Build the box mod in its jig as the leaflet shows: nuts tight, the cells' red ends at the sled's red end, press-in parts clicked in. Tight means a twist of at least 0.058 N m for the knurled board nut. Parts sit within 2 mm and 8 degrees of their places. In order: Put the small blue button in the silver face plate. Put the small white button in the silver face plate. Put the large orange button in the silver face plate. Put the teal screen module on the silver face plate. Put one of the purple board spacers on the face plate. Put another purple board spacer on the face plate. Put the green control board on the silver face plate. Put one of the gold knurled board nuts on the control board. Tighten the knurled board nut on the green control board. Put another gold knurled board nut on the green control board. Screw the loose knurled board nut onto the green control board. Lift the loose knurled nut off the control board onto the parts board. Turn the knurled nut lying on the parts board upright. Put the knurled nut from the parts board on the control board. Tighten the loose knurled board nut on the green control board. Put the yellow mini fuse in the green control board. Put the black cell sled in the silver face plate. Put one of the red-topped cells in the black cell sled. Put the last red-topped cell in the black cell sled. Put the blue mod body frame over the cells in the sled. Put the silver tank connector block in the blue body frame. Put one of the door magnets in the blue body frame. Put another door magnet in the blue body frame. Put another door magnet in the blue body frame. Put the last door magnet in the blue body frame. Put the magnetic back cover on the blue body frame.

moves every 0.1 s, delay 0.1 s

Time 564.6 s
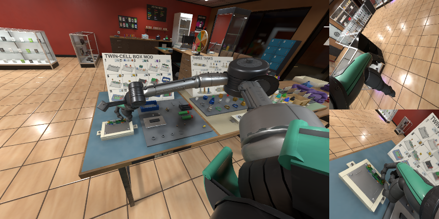C536 R460588347496600503438494578000t510538605i526553607m507544572r490541565l479540559e561521330 L366524246500600499595500470096t515512623i521394624m504394625r487393622l472396602e391525169 E460530

hold
Ri497497498
Rt505503498
Rt506503498i496497498
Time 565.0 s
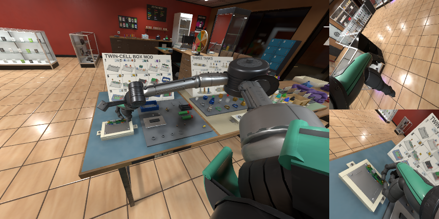C536 R460588347496600504438494578000t511538606i524554608m507544572r490541565l479540559e561521330 L365524246500600499595500470096t515512623i521394624m504394625r487393622l472396602e391525169 E460530

hold
Rt506504497i497496497
Rt505504497i498496497
hold
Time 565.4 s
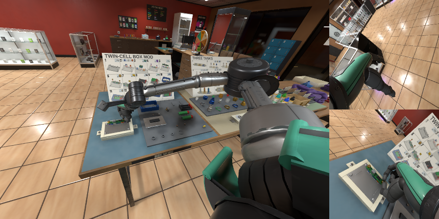C536 R460588347496600503438494578000t516536606i520556608m507544572r490541565l479540559e561521330 L366524246500600499595500470096t515512623i521394624m504394625r487393622l472396602e391525169 E460530

Rt502499500i499500500
Rt502498500i499503500
Rt502497500i499505500
Rt499497500i500504500
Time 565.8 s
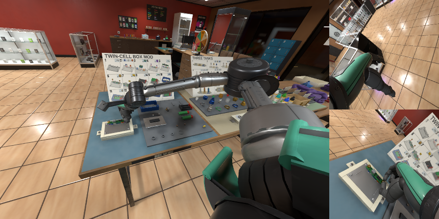C536 R460588347496600503438495578002t520535606i518558608m507544572r490541565l479540559e561521330 L365524246500600499595500470096t515512623i521394624m504394625r487393622l472396602e391525169 E460530

Rt494499500i504502500
Rt491501500i508498500
Rt490502500i508496500
Rt494503500i505496500
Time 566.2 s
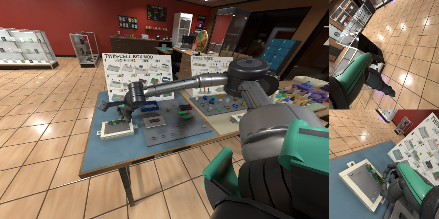C536 R460588347496600503438495578003t512534606i524559608m507544572r490541565l479540559e561521330 L366524246500600499595500470096t515512623i521394624m504394625r487393622l472396602e391525169 E460530

Rt499504499i500495499
Rt504506499i497494498
Rt505506499i496493498
Rt504503500i497496499
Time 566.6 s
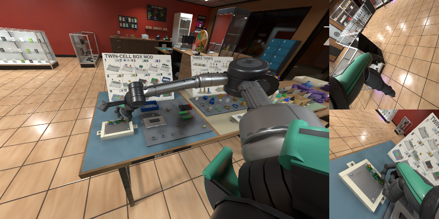C536 R460588347496600503438494578000t510538605i526553607m507544572r490541565l479540559e561521330 L366524246500600499595500470096t515512623i521394624m504394625r487393622l472396602e391525169 E460530

Rt504503499
Rt505503498i497497497
Rt506503498i497497497
Ri496497497
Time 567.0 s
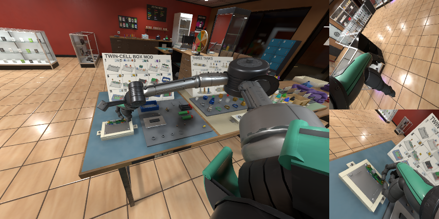C536 R460588347496600504438494578000t512537606i524554608m507544572r490541565l479540559e561521330 L365524246500600499595500470096t515512623i521394624m504394625r487393622l472396602e391525169 E460530

Rt506503498
Ri497496498
Rt506504497
hold
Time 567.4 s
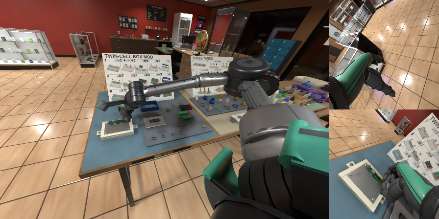C536 R460588347496600504438494578000t516536606i519555608m507544572r490541565l479540559e561521330 L366524246500600499595500470096t515512623i521394624m504394625r487393622l472396602e391525169 E460530

Rt503499499i500502500
Rt502498499i500505500
Rt500497500
Rt496498500i502503500
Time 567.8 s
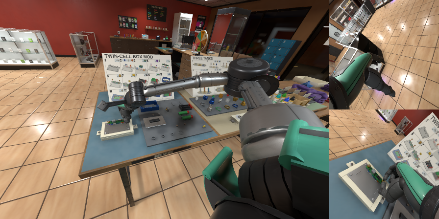C536 R460588347496600503438495578002t520535605i519558607m507544572r490541565l479540559e561521330 L365524246500600499595500470096t515512623i521394624m504394625r487393622l472396602e391525169 E460530

Rt492500500i506499500
Rt490501500i509497500
Rt492502500i506496500
Rt497503500i502495499
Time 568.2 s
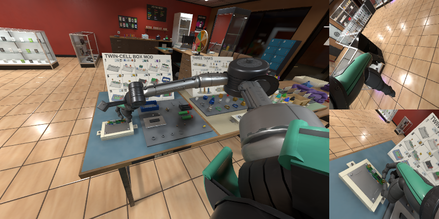C536 R460588347496600503438495578002t511534605i526558608m507544572r490541565l479540559e561521330 L366524246500600499595500470096t515512623i521394624m504394625r487393622l472396602e391525169 E460530

Rt502506499i497494498
Rt505507499i496493498
Rt505504499
Ri497496499
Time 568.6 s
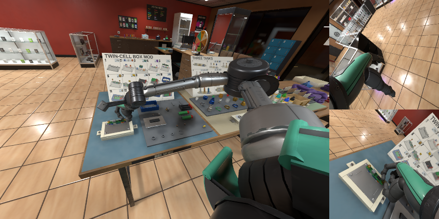C536 R460588347496600504438494578000t510538606i526553607m507544572r490541565l479540559e561521330 L366524246500600499595500470096t515512623i521394624m504394625r487393622l472396602e391525169 E460530

Rt505503498
Rt505503498i496497498
Rt505503498
Rt505504497i496497497
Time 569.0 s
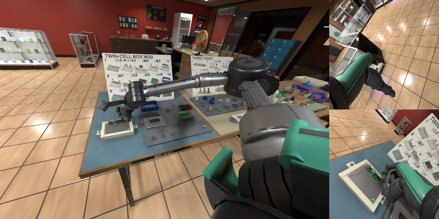C536 R460588347495600504438494578000t513536606i523555608m507544572r490541565l479540559e561521330 L366524246500600499595500470096t515512623i521394624m504394625r487393622l472396602e391525169 E460530

Rt505504497
Rt505504498
Ri500496498
Rt502499500i499501500
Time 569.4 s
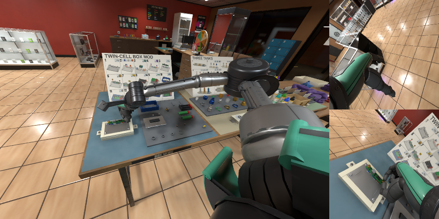C536 R460588347496600503438494578000t517536606i519556608m507544572r490541565l479540559e561521330 L366524246500600499595500470096t515512623i521394624m504394625r487393622l472396602e391525169 E460530

Rt503498499i499504500
Rt502497499i499505500
Rt499498500i501504500
Rt494499500i505501500
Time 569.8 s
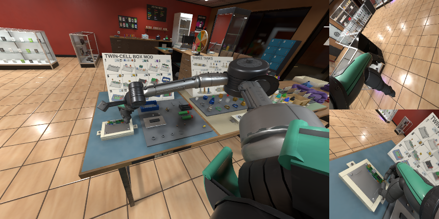C536 R460588347496600503438495578004t519533605i518560607m507544572r490541565l479540559e561521330 L365524246500600499595500470096t515512623i521394624m504394625r487393622l472396602e391525169 E460530

Rt490501501i508498500
Rt490502500i508496500
Rt495503500i504495500
Rt500505499i499494499
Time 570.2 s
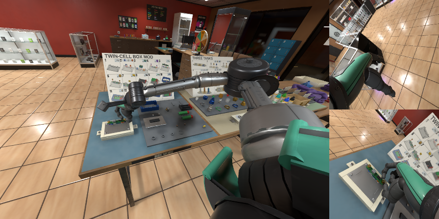C536 R460588347496600503438495578001t509535605i527557608m507544572r490541565l479540559e561521330 L365524246500600499595500470096t515512623i521394624m504394625r487393622l472396602e391525169 E460530

Rt504506499i496493498
Rt505505499
Ri497497499
Rt505503499
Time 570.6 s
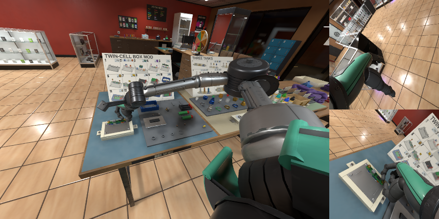C536 R460588347496600504438494578000t510538605i525553608m507544572r490541565l479540559e561521330 L366524246500600499595500470096t515512623i521394624m504394625r487393622l472396602e391525169 E460530

Ri497497498
Rt506503498i497497497
Rt506503498i497497498
Rt506503498i497496498
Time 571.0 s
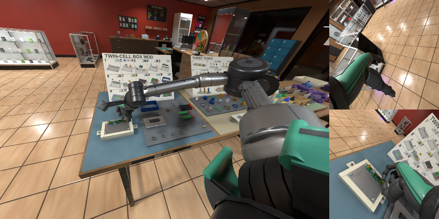C536 R460588347496600504438494578000t514536606i522555608m507544572r490541565l479540559e561521330 L365524246500600499595500470096t515512623i521394624m504394625r487393622l472396602e391525169 E460530

Rt505504498i497496498
Rt504504498
Rt502500499i499500499
Rt502499499i500503499
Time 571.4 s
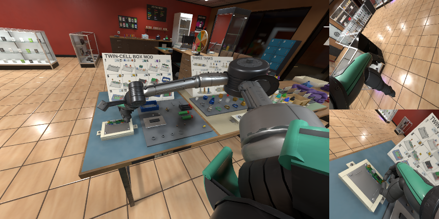C536 R460588347496600503438494578000t518536606i519556608m507544572r490541565l479540559e561521330 L365524246500600499595500470096t515512623i521394624m504394625r487393622l472396602e391525169 E460530

Rt502497500i499505500
Rt500497500i500504500
Rt496498500i504502500
Rt491500500i507499500
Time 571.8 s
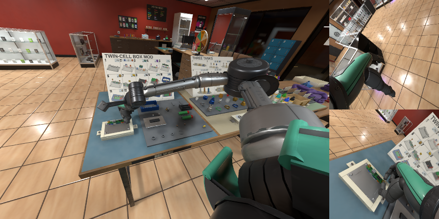C536 R460588347496600503438495578004t519533605i518560607m507544572r490541565l479540559e561521330 L366524246500600499595500470096t515512623i521394624m504394625r487393622l472396602e391525169 E460530

Rt490502500i509497500
Rt493503500i505496500
Rt498504499i501495499
Rt503506499i497493499
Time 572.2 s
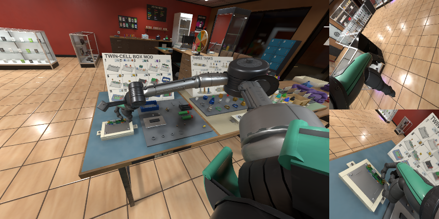C536 R460588347496600503438495578000t509536605i527556607m507544572r490541565l479540559e561521330 L366524246500600499595500470096t515512623i521394624m504394625r487393622l472396602e391525169 E460530

Rt505506499i496493498
hold
Rt504503499i497497498
Rt505503499
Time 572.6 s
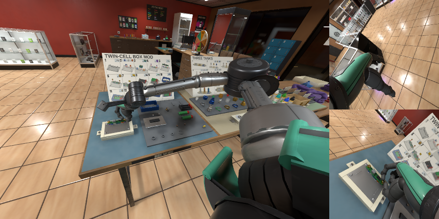C536 R460588347496600504438494578000t511538606i526553608m507544572r490541565l479540559e561521330 L366524246500600499595500470096t515512623i521394624m504394625r487393622l472396602e391525169 E460530

Ri496497497
Rt506503498
Rt506503498i496496498
Rt506503498
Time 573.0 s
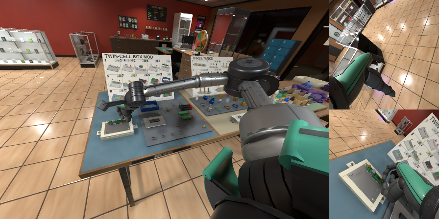C536 R460588347496600504438494578000t514537606i522555608m507544572r490541565l479540559e561521330 L365524246500600499595500470096t515512623i521394624m504394625r487393622l472396602e391525169 E460530

Ri498496498
Rt504505497
Rt502499499i499501500
Rt502498499i499505500
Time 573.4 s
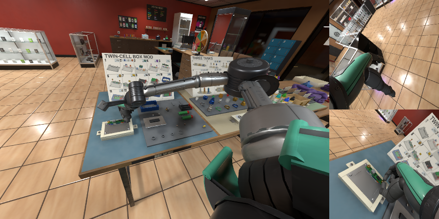C536 R460588347495600504438494578000t518536606i519555608m507544572r490541565l479540559e561521330 L366524246500600499595500470096t515512623i521394624m504394625r487393622l472396602e391525169 E460530

Rt501497500
Rt498498500i502504500
Rt493499500i506500500
Rt490501500i509497500
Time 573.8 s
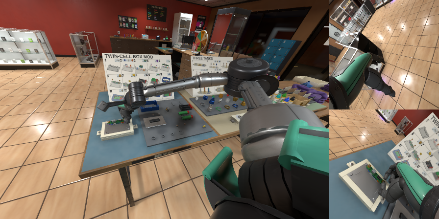C536 R460588347496600503438495578004t518533605i519560608m507544572r490541565l479540559e561521330 L366524246500600499595500470096t515512623i521394624m504394625r487393622l472396602e391525169 E460530

Rt491502500i507496500
Rt496503500i503495499
Rt501505499i498494498
Rt505507499i496493498
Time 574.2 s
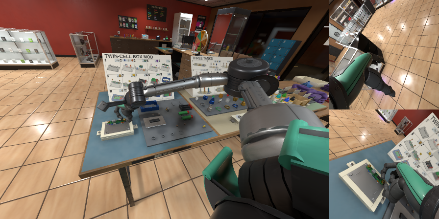C536 R460588347496600503438495578000t509536605i527555607m507544572r490541565l479540559e561521330 L366524246500600499595500470096t515512623i521394624m504394625r487393622l472396602e391525169 E460530

Rt505505499
Ri497497499
Rt505503498
Ri496497498
